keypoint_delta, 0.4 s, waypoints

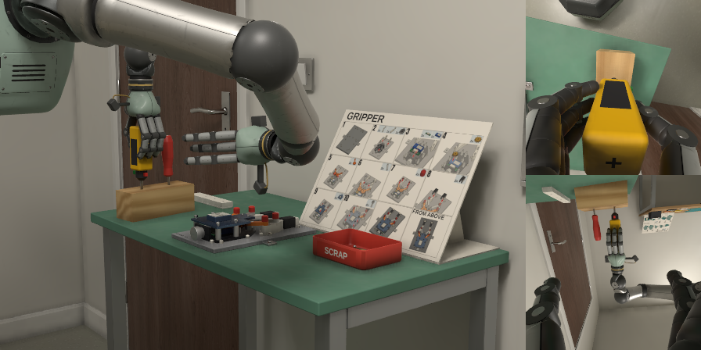R -76 201 1573, -60 10 79, -79 0 -61, 126, tips 0 -76 145, 23 102 129, 0 74 147, -23 102 129. L -297 248 1848, -1 100 -1, -70 0 72, 37, tips 0 28 144, 23 -25 146, 0 -27 146, -23 -22 146. Base. Camera 414, 0 17 99, 100 0 0

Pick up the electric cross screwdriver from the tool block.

Rt500501500i500500500m500499500r500500500 L500485501511499489490499510t500478492i500512497m500512497r500512496 B500500500
